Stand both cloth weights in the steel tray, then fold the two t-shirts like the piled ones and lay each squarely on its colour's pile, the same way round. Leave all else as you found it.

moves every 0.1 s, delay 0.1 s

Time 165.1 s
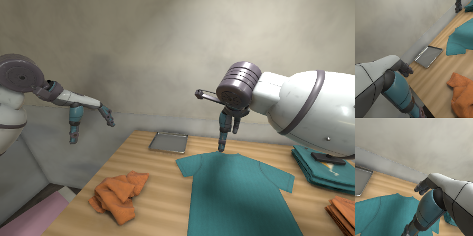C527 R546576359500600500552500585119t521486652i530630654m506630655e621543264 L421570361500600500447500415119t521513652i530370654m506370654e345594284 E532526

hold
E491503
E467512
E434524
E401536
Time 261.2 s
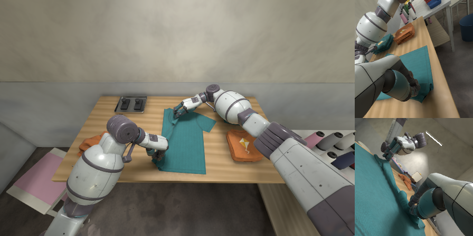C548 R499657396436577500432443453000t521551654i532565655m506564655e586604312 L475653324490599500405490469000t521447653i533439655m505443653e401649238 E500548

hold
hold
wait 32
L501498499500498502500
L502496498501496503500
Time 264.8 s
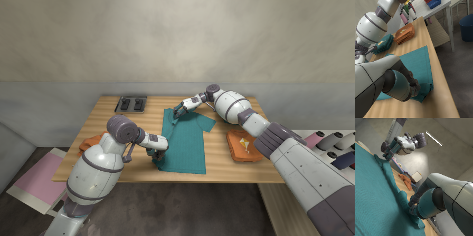C548 R499657396436577500432443453000t521551654i532565655m506564655e586604312 L475653324488599500406489468000t521447653i533439655m505443653e402649238 E500548

L503493497501493504500
L503492496502491506500e509503502
L503492496502491507500
L502493496502491506500
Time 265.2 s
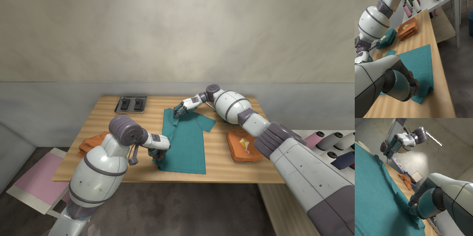C548 R499657396436577500432443453000t521551654i532565655m506564655e586604312 L476650323482598500411484458000t521447653i533439655m505443653e404650239 E500548

L502493497502491506500
L502495496502492506500t501502501i497500500m500494502
L501495496502492506500t500503500i497496500m500492501
L501495497503491506500i498496500m500493501
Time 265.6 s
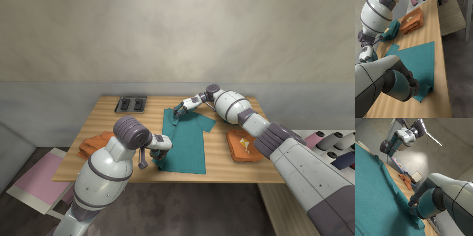C548 R499657396436577500432443453000t521551654i532565655m506564655e586604312 L476647321472596500420477445000t520449653i531437655m505439654e407651241 E500548

L500495497503491507500m500496501
L500496497503492507500t501497499i501498500m500499500
L500497497503493506500t501496499i501498500m500501500
L499497498502493505500
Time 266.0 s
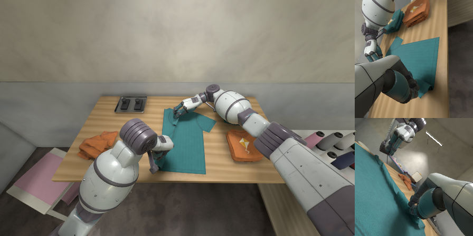C548 R499657396436577500432443453000t521551654i532565655m506564655e586604312 L476645320463593501430473434000t519451653i531439654m505436654e409651243 E500548

L499498498502494504500i500497500
L500499499501496503500i500497500
Li500497500
hold
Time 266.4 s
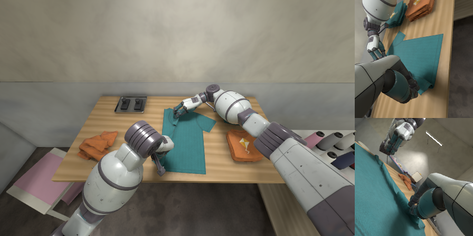C548 R499657396436577500432443453000t521551654i532565655m506564655e586604312 L475645319459591500435471429000t519451653i531439654m505436654e410651244 E500548

Lt501497499i501497500
Li501496500
Li501496500
Li500496500
Li500496500
Li500496500
Li501496500
Li501496500
Li501496500
Li500496500
Li500496500
Li500496500
Li501496500
Li501496500
Li501496500
Li501496500
Li500496500
Rt503523490i497487494m500494496 Li500496500
R501501500t502504496i498502498m500506498 Li500496500
R501501501t501486500i498513500m500517501 Li501496500
R501501501t501481501i499516501m501517501 Li501496500
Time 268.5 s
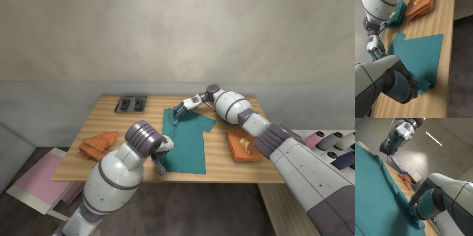C548 R499658396436577500432443453000t520550652i530570654m506571653e586604312 L475645319459591500435471430000t519451653i531439654m505436654e410651244 E500548

R501500501t501479501i499516500m500514501 Li501496500
R501501501t500490500i500508500m500506500 Li501496500
R501501501t500498500i500502500m500502500 Li500496500
R501501501i500499500 Li500496500
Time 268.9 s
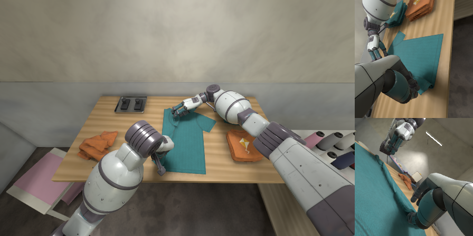C548 R500658397436577500432443453032t521531653i530584655m506584655e585604312 L475645319459591500435471430000t519451653i531439654m505436654e410651244 E500548

R501501501 Li500496500
R501501501 Lt501498499i501496500
Li501496500
R501500500 Li501496500
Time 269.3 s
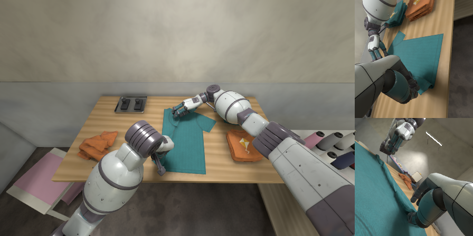C548 R500658397436577500432443453030t521533653i530583654m506584655e585603312 L476645319459591500435471430000t519451653i531439654m505436654e410651244 E500548

R501501500 Lt501497499i501496500
Li500496500
R500500500 Li500496500
Lt501497499i500496500
Li501496500
R502497500 L499501501501499497500t501501500i501492502m500497500
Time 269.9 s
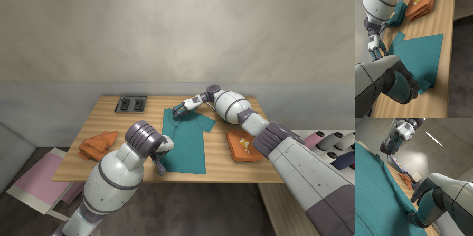C548 R500658397436577500432443453030t521533653i530583654m506584655e585604312 L476645319459591500435471430000t519451652i531439654m505436654e410651244 E500548

R504494501 L498501503501497494500t501513501i502481503m500486501
R506490501 L496502505501496490500t501522500i501472501m500477501
R507487500 L496503507501494486500t501523500i500473500m501483500
R509486500 L495504508501493484500t501514500i499483497m500486499
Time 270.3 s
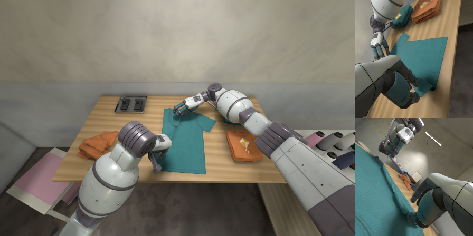C548 R503654397436577500432444453030t521533653i530583654m506584655e588603312 L475646321473596499436481425033t520470653i532416657m506417655e410653237 E500548

R510486500 L495503508502493484500i499493498
R511487500 L495503507502494485500
R511488500499501500500 L495504506502494486500
R511488500498505496500e522493495 L496503505501494490500t501499500i499500500e508504479
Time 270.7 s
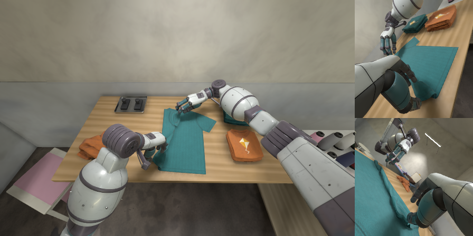C548 R507649397436577500432444453030t521533653i530583654m506584655e591601311 L474647324493600499440495420046t520476653i531409655m505410654e411654228 E500548

R511488499496509492500e532491491 L498503504501495496500
R512487497496512490500e535491488 L500503504501496499500i499501500
R512490496495513490500e534491486 L500503504500497500500
R512488497496513490500 L499502505500497501500t500499500
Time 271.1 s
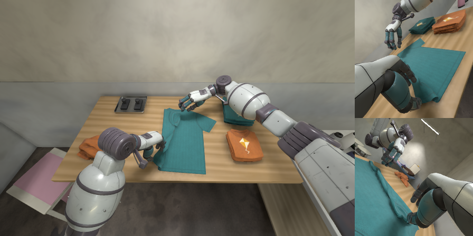C548 R513644397448585505418452469030t521533653i530583654m506584655e607597307 L473649327501600500446500416045t521475653i530410655m505410654e414656222 E500548

R512489496495513490500 L498503505500496501500
R512488495495513490500 L499502505500496500500
R513488495496513490500 L500502504500496500500
R514490494496513490500 L499502504500496500500
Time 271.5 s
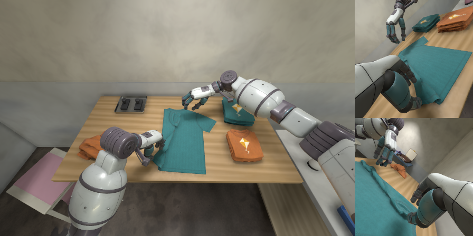C548 R518640395462592507408463487030t521533653i530583654m506584655e616592303 L473650329500600499451500413044t521474653i530410655m505410654e415656223 E500548

R514490494495512490500 L499502503500497500500
R514490494495512490500 L499502503501497501500
R514491493496513490500e520475495 L499502503501496501500
R515491493496513490500e519474495 L500502503500496500500
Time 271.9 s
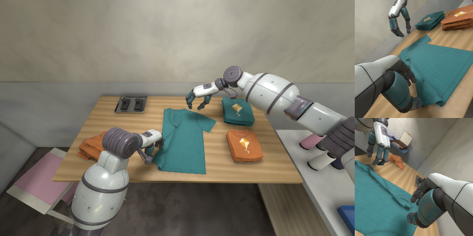C548 R526636392480598506403480510030t521533653i530583654m506584655e628581300 L473651330500600500456500410044t521474653i530410655m505410654e418657222 E500548

R516491493495513490500 L500502502500496500500
R515493493495512490500 L500502502500497500500
R513494493496510491500 L500501502500497500500
R510495495497508493500
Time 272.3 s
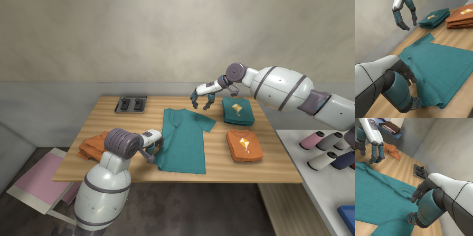C548 R532633390494600503404493527030t521533653i530583654m506584655e633573299 L473651331500600500460500408044t521474653i530410655m505410654e419657222 E500548

R507497496498506495500 L500500500500498500500
R505498498499504497500
hold
hold
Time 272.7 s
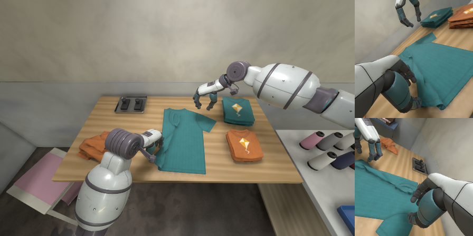C548 R535631388500600500406500535030t521533653i530583654m506584655e635569298 L473651331500600500463500407044t521474653i530410655m505410654e420657222 E500548

hold
R500500500
hold
R500500499
hold
R500500499499500500500
R500500500
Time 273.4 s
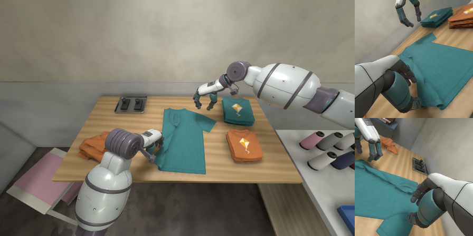C548 R535631388500600500406500534030t521533653i530583654m506584655e635569298 L473651331500600500463500407044t521474653i530410655m505410654e420657222 E500548

hold
Rt500499500i500501500
R498500494t500496500i500504500m500504500
R496501487t500492500i500508500m500507500 L500500501501501500500
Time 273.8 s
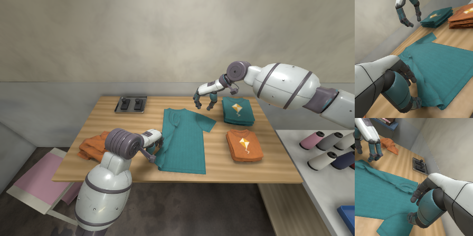C548 R535631387500600500406500534031t521532653i530583654m506584655e635569298 L473651331500600500463500407044t521474653i530410655m505410654e420657221 E500548

R494501478500502500500t500490500i500510500m500510500e510497491 L500500501503501499500
R491501471t500489500i500511500m500511500e512496488 L499500501503500499500
R490502467501502500500t500489500i500511500m500511500e512498487 L499500501503500498500
R490505467500503500500t500489500i500511500m500511500e511500487 L500501501504501498500
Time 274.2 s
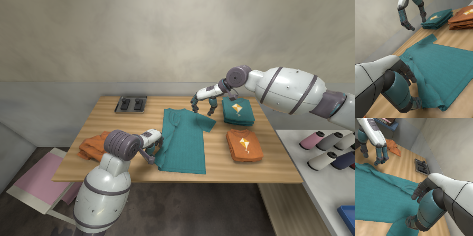C548 R532632377500600500407500536054t521521653i530596655m506596655e639568295 L472651332501600503462503408044t521474653i530410655m505410654e420658220 E500548

R490507468499503500500t500489500i500511500m500511500e510501489 L500502501504501498500
R490506469500503500500t501488500i500511500m500511500 L500500502504501498500
R489509469500502500500t501490500i500509500m500509500 L500501501504501498500
R489510469500502501500 L499501501504501499500
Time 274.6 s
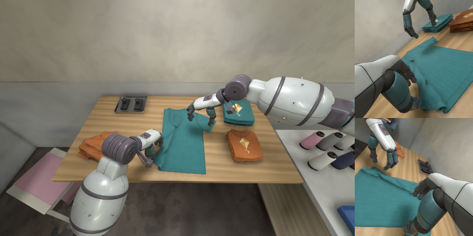C548 R527635361501600500409501541085t521505654i530611655m506611655e644569288 L473651333505599510460511409044t521474653i530410655m505410654e418657215 E500548

R489512469499503501500 L499502501504501499500
R489513471499503500500 L499502501505501498500
R489515472500503500500 L499502501505500498500
R489516472500504500500e502507494 L499503500505500498500
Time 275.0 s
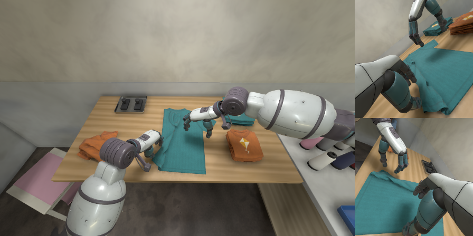C548 R523640350500600500410500545090t522502654i530613655m506613655e645571285 L472652333507599515460517410044t521474653i530410655m505410654e417657212 E500548

R489518473500504500500 L499503500505501498500
R489520475500503500500 L499504499505501498500
R489523477500502500500 L500506500504501498500
R490525480 L501510500
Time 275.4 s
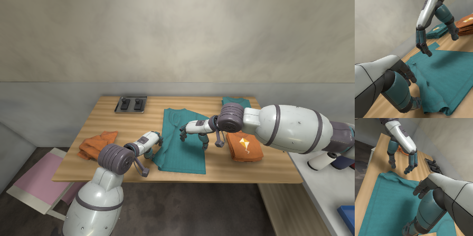C548 R518649337500600500413500550090t522502654i530613655m506613655e645578282 L472654334510597523459525412044t521474653i530410655m505410654e415656204 E500548

R492526485 L500512500
R493525489 L500513500
R495521492 L500512500
R496516494 L500509499
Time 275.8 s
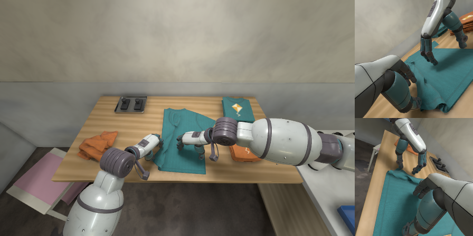C548 R514660332500600500413500550090t522502654i530613655m506613655e643585281 L472659334511597523459525412044t521474653i530410655m505410654e415656201 E500548

R498509497 L500505499
hold
hold
R500500500
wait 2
R500501500 L500501501
R500502500
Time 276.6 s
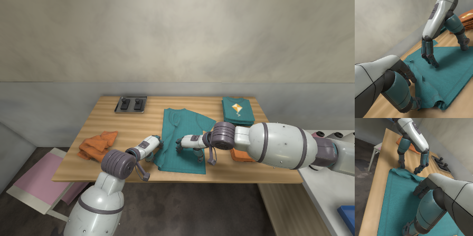C548 R514662331500600500413500550090t522502654i530613655m506613655e643586280 L472661334511597523459525412044t521474653i530410655m505410654e415655200 E500548

R500502500 L501501500
R500501500 L501502500
R500501500
R500502500 L500502500
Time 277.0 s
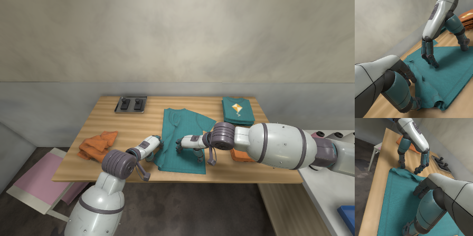C548 R514663331500600500413500550090t522502654i530613655m506613655e643587280 L472661334511597523459526412044t521474653i530410655m505410654e415656200 E500548

R500502500 L500502501
R500502500 L500502501
hold
hold
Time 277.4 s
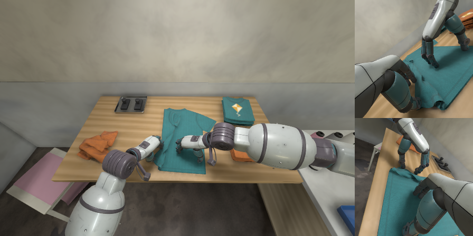C548 R514663331500600500413500550090t522502654i530613655m506613654e643587280 L472662334511597523459525412044t521474653i530410655m505410654e415656201 E500548

hold
R500502500 L500502501t501501501
hold
hold
L500502500
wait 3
L499502500
L495502499500497500500t501502500
L491502498500494500500
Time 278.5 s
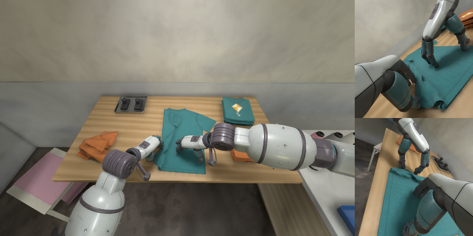C548 R514663331500600501413499550090t522502653i530613655m506613654e643587280 L472661334510597523459525412043t521473654i530410655m505410654e415656201 E500548

L490502497501493500500
Rm500501500 L490502497501494500500t499504500
L489503496500494500500
L489503496500493500500
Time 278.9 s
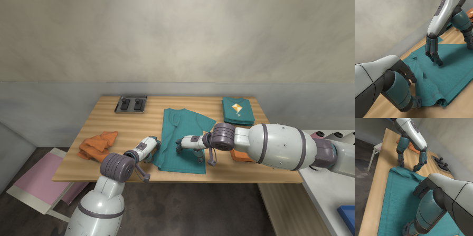C548 R514663331500600501413499550090t522502653i530613655m506613654e643587280 L468662333509597524467526409042t523472653i530410655m505410654e418656196 E500548

L490503495500493500500t498505501
L490503495500494501500
L489503495500494501500
L489504495500493500500t498506501
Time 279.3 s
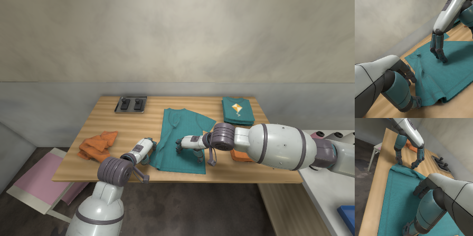C548 R514663331500600500413500550091t522502653i530613655m506614654e643587280 L464662331507597525476526406042t522472653i530410655m505410654e423656192 E500548

L489504494500493500500t498506500
L489504493500494501500t497507500
L489504493500494501500t497508500
Rm500500501 L489504493500493501500
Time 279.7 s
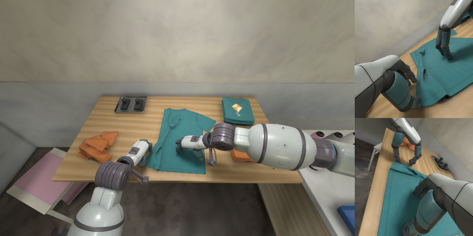C548 R514663331500600500413500550091t522502653i530613655m506614654e643587280 L459662328504597525486525404042t522472653i530410655m505410654e428656185 E500548

Ri500499500 L489504493500493501500t498508501
L491504494500494500500
L494504497t499508501
L497504499
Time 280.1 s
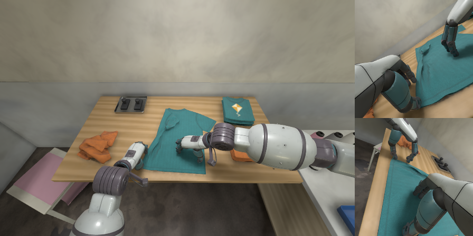C548 R514663331500600501413499550090t522502653i530613655m506613655e642587280 L456662326502597525495525403043t521473653i530410655m505410654e432655182 E500548

L498504500501500501500
Ri500501500m501501500 Lt498508501
hold
hold
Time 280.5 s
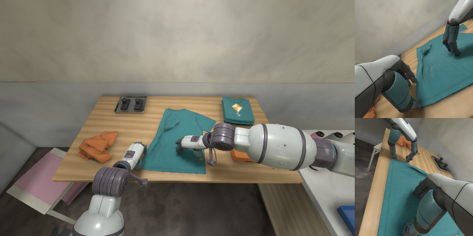C548 R514663331500600501413499550090t522502653i530613655m506613655e643587280 L455662326502597525495525403044t522474653i530410655m505410654e433655181 E500548

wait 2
Rm500500501 L499503500t498508502
L499498500e493499500
L498493500e484499504
L497486500t499505500e474498509
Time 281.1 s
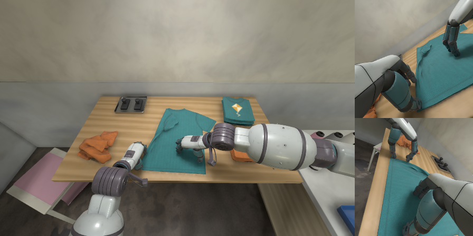C548 R514663331500600501413499550090t522502653i530614655m506613655e643587280 L455660325501597525495525403050t520480655i530410655m505410654e430655182 E500548

Rm499501500 L495479500t501498499e468497513
L491479501t501494499e473497512
L487483501t502493499
Rm500501500 L487489500
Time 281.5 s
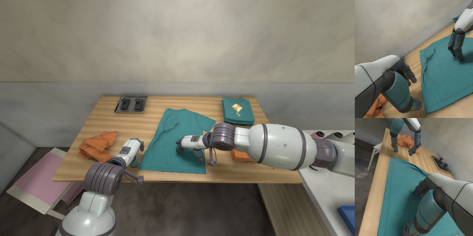C548 R514663331500600501413500550090t522502653i530614655m506613655e643587280 L452652326501597526495526404047t521477654i530410655m505410654e419654187 E500548

L491494500
L495497500t500499500
hold
Rm500501500
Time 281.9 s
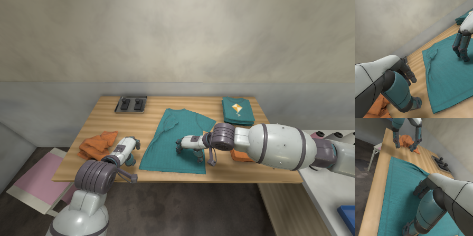C548 R514663331500600500413500550091t522502653i530614655m506613654e643587280 L449650325501597526495526404044t521474653i530410655m505410654e416653187 E500548

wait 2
R500501497
R500502494
R500502492
R500502490499499499500i500499500
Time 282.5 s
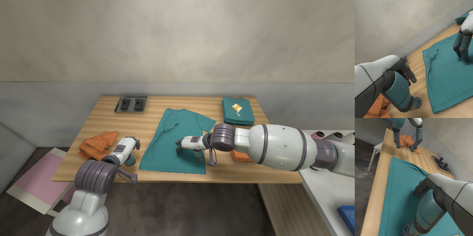C548 R514664330500600500413500550091t522502653i530614655m505614654e643587279 L449650325501597526495526404044t521474653i530410655m505410654e416653187 E500548

R500502488t500504500i500497500m500498500
R500502488499499500500t500507500i500494500m500496500
R500502488499498500500
R501501488m501496500
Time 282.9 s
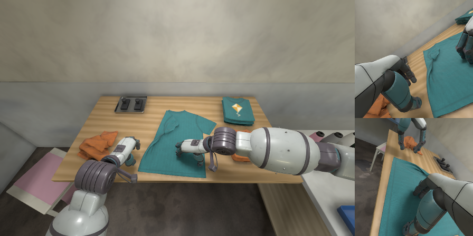C548 R514664325500600500413500548084t522507653i530610654m505612654e644588277 L449650325501597526495526404044t521474653i530410655m505410654e417653187 E500548

R500502488t500502500i500497500m501496500
R500502489500499499500
R500502489
R500502488499499500500m500498501
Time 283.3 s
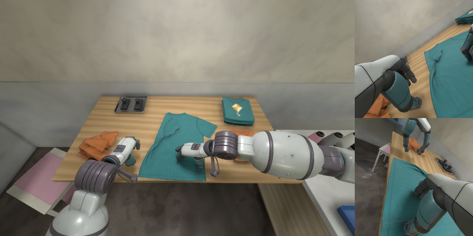C548 R514664321500600500412500547078t521509653i530607654m506609654e645588276 L449650325501597526495526404044t521474653i530410655m505410654e416653187 E500548

R500501488499499500500
R500502488
R500502490499499499500
R500502491499498499500
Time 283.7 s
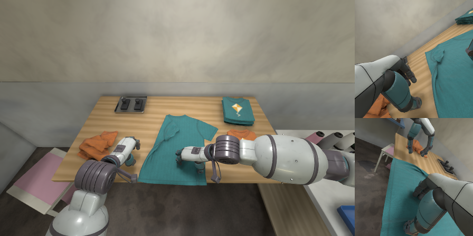C548 R514664316500600500411500546077t521509653i530607654m506608654e646589274 L449650325501597526495526404044t521474653i530410655m505410654e416653187 E500548

R500502492
R500502494t500499500
hold
R500502499
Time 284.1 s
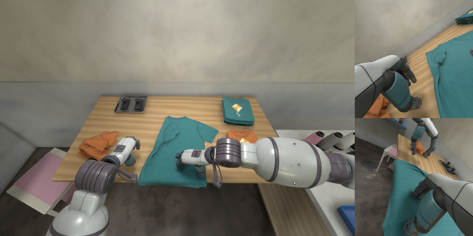C548 R514663313500600500411500545077t521509653i530607654m506608654e647589273 L449650325501597526495526404044t521474653i530410655m505410654e416653187 E500548

hold
hold
hold
hold
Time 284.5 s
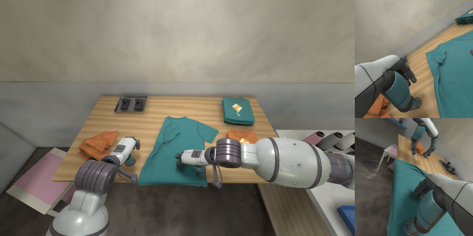C548 R514663313500600500411500545078t521509653i530607654m506607654e647589273 L449650325501597526495526404044t521474653i530410655m505410654e417653187 E500548

hold
hold
hold
hold
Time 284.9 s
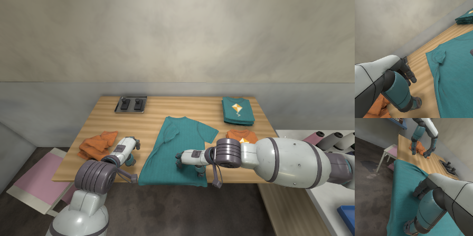C548 R514663313500600500411500545078t521509653i530607654m506607654e647589273 L449650325501597526495526404044t521474653i530410655m505410654e417653187 E500548

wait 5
R500501500
R500495500
R500487500
R501477503500500500500
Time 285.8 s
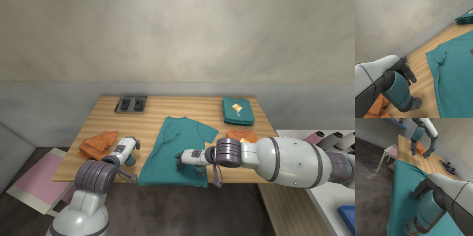C548 R514661313500600500411500545077t521509653i530607654m506607655e647588273 L449650325501597526495526404044t521474653i530410655m505410654e416653187 E500548

R502472506t500497500i500504500m500503500
R503473511t500494500i500507500m500506500
R504476516i500506500
R506479522
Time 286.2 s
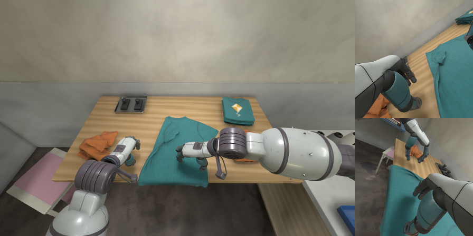C548 R515651316500600500411500545086t521505654i530612655m506611655e648583274 L449650325501597526495526404044t521474653i530410655m505410654e416653187 E500548

R507482524e502484508
R506486523e501486508
R505489520
R505492516
